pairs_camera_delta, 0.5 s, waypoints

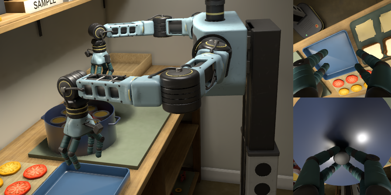R -196 -79 1788, 6 93 37, 62 -33 71, 10, tips 21 -12 128, 19 14 130, -19 9 128, -19 -11 129. L -180 171 1142, 6 93 37, -66 31 -68, 61, tips 19 38 131, 19 -39 131, -19 -39 131, -19 38 131. Base. Camera 777, -6 -93 -37

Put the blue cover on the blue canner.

R: position x=-60 y=+59 z=-147 rotation rx=-0.3 ry=-0.1 rz=+0.2 grip=-10 thumb thumb_x=-2 thumb_y=+24 thumb_z=-15 index index_x=+0 index_y=-41 index_z=-31 middle middle_x=+0 middle_y=-35 middle_z=-28 ring ring_x=+0 ring_y=+36 ring_z=-28 | L: position x=+0 y=+0 z=-1 grip=+1 thumb thumb_x=+0 thumb_y=+0 thumb_z=+0 index index_x=+0 index_y=+0 index_z=+0 middle middle_x=+0 middle_y=+0 middle_z=+0 ring ring_x=+0 ring_y=+0 ring_z=+0 | base forward=+0 left=+0 turn_left=+0.0
